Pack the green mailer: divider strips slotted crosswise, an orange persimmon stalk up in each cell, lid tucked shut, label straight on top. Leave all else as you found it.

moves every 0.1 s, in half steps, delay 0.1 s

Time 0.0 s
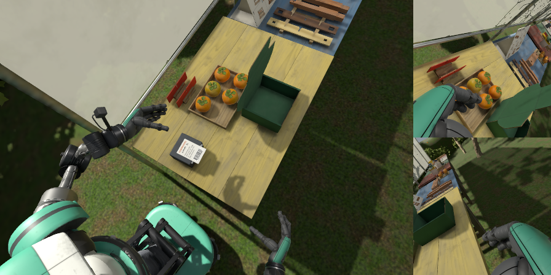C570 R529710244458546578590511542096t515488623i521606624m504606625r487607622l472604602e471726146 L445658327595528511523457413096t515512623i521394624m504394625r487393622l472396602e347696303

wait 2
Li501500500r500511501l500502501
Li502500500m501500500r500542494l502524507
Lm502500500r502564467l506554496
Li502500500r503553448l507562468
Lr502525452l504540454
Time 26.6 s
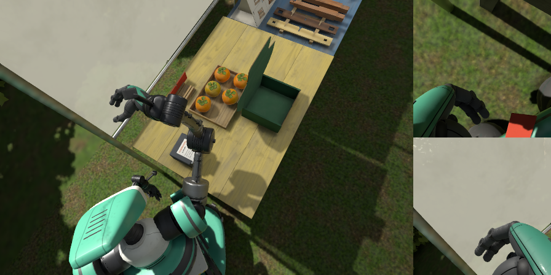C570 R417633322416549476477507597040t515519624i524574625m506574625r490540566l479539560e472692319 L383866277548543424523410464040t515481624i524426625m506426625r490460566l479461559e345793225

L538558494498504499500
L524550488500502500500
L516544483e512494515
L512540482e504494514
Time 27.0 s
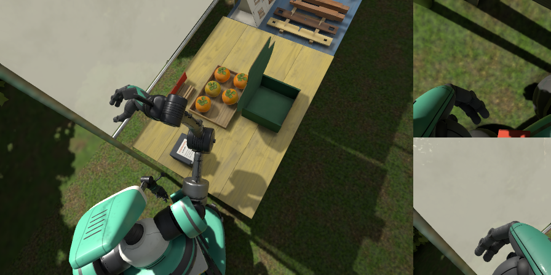C570 R417633322416549476477507597040t515519624i524574625m506574625r490540566l479539560e472692319 L391879275546540421520409465040t515481624i524426625m506426625r490460566l479461559e355792234

L509536485e505494513
L506522490
hold
L500500500
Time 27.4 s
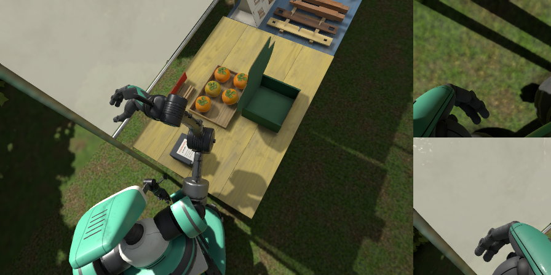C570 R417633322416549476477507597040t515519624i524574625m506574625r490540566l479539560e472692319 L392884273546541421521409465040t515481624i524426625m506426625r490460566l479461559e356791235

hold
Lt500497500i500502500m500502500
L506498492t500495500i500504500m500505500
L511498485i500504500
L513498480t500496500i500504500m500505500e485508483
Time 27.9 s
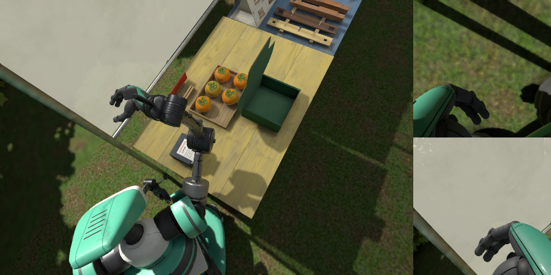C570 R417633322416549476477507597040t515519624i524574625m506574625r490540566l479539560e472692319 L392884273546541421521409465036t515479624i524428625m506428625r490460566l479461559e356791235

L515498479t500497500i500504500m500505500e483506484
L515498479t500497500i500504500m500505500e487506483
L515500478t500497500i500504500m500505500e491508482
L513498480t500496500i500504500m500505500
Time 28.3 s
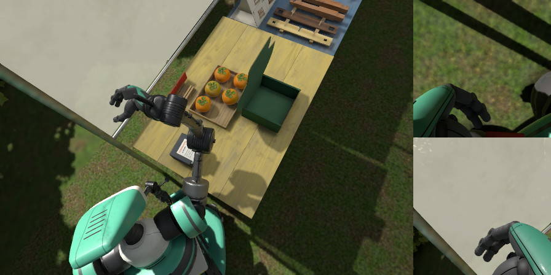C570 R417633322416549476477507597040t515519624i524574625m506574625r490540566l479539560e472692319 L396884268546541422521409464025t515474624i524433625m506435625r490460566l479461559e353793230

L512498482i500504500m500505500
L500500500t500496500i500504500m500505500
Lt500496500i500504500m500505500
Lt499496500i500504500m500505500
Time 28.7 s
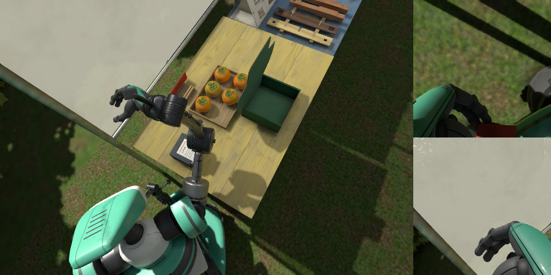C570 R417633322416549476477507597040t515519624i524574625m506574625r490540566l479539560e472692319 L397884265546541421521409465017t516471624i524437625m506440625r490460566l479461559e352794228

Lt499496500i500505500m500505500
Lt500496500i500505500m500505500
Lt500496500i500505500m500505500
Lt500496500i500505500
